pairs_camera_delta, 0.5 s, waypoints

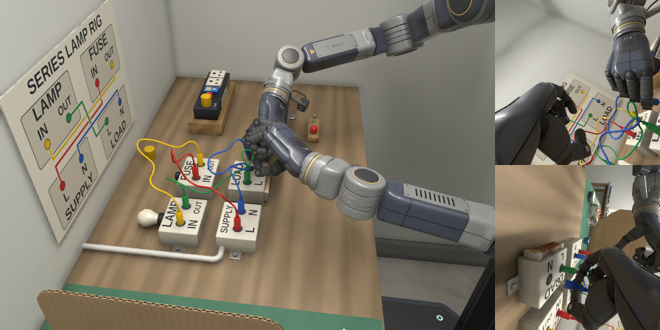R -4 -22 997, -73 67 17, 37 59 -72, 2, tips 18 34 106, 20 57 109, 7 46 62, -10 44 55, -22 42 50. L 1 -24 859, -79 21 58, 24 97 -2, 15, tips 17 -26 106, 18 -68 108, 6 -43 74, -10 -40 66, -21 -39 59. Base. Camera 698, -1 -77 -63

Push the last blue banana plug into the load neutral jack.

R: position x=-4 y=+7 z=+5 grip=-2 thumb thumb_x=+1 thumb_y=+9 thumb_z=-4 index index_x=+0 index_y=-10 index_z=-6 middle middle_x=+0 middle_y=+0 middle_z=+0 ring ring_x=+0 ring_y=+0 ring_z=+0 little little_x=+0 little_y=+0 little_z=+0 | L: position x=+0 y=+0 z=+0 grip=+1 thumb thumb_x=+0 thumb_y=+0 thumb_z=+0 middle middle_x=+0 middle_y=+0 middle_z=+0 ring ring_x=+0 ring_y=+0 ring_z=+0 little little_x=+0 little_y=+0 little_z=+0 | base forward=+0 left=+0 turn_left=+0.0
